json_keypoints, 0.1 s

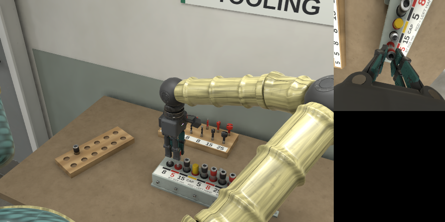R 690 -305 128, -1 0 -100, -86 52 0, 19. Base. Camera -268 -241 942, 83 -4 -56, -5 -100 -2
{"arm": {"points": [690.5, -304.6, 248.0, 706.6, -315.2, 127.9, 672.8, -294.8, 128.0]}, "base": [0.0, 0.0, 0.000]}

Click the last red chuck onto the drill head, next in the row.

{"arm": {"points": [690.7, -304.5, 233.6, 698.4, -310.1, 113.5, 681.3, -299.8, 113.6]}}
